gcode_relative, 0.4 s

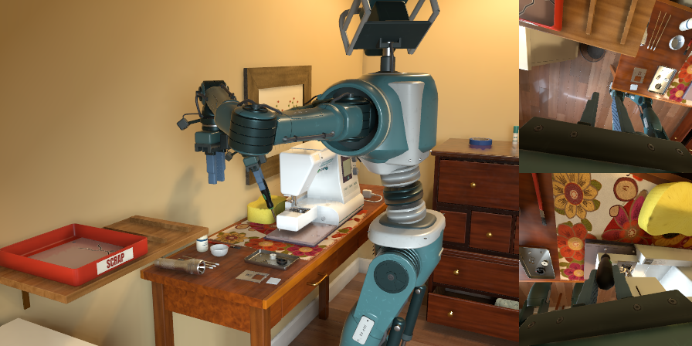R 515 -190 948, -27 -18 -95, 38 -92 6, 25. L 358 328 1095, 1 0 -100, 1 -100 0, 24. Base. Camera -365 1397 1382, 48 -85 -21, -87 -49 -2

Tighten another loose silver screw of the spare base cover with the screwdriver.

T1 G91 G1 X-1.0 Y-0.7 Z-3.0 A0.5 B0.4 C1.5 S0.3
T2 G91 G1 X0.0 Y0.0 Z0.0 A0.0 B0.0 C0.0 S24.8
